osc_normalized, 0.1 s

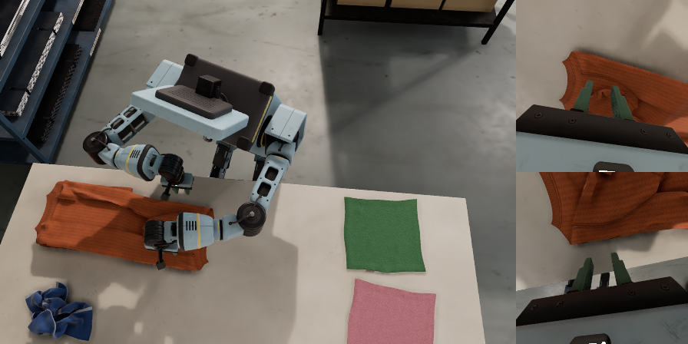R 352 -48 973, -1 -1 -100, 34 -94 1, 33. L 579 34 972, -1 -1 -100, 33 -94 1, 33. Base. Camera 796 546 2418, -40 -22 -89, -44 90 -3

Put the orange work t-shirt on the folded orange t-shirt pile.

[0.000, 0.000, 0.000, 0.000, 0.000, 0.000, 0.39, 0.000, 0.000, 0.000, 0.000, 0.000, 0.000, 0.40, -0.008, 0.016, 0.000]
